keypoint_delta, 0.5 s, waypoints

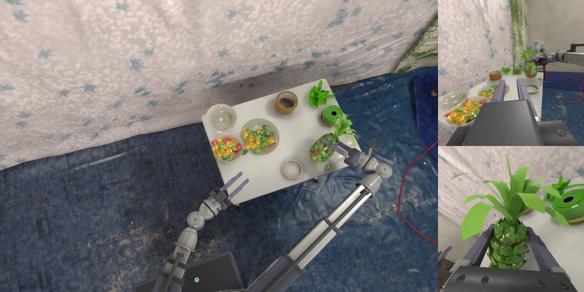R 453 1347 508, -76 17 63, 53 72 44, 68. L 96 1305 336, 74 0 68, 68 0 -74, 25. Camera 1457, 0 94 34, 100 0 0

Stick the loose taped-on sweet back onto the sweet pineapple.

R500500499517540510484459492 L500500500
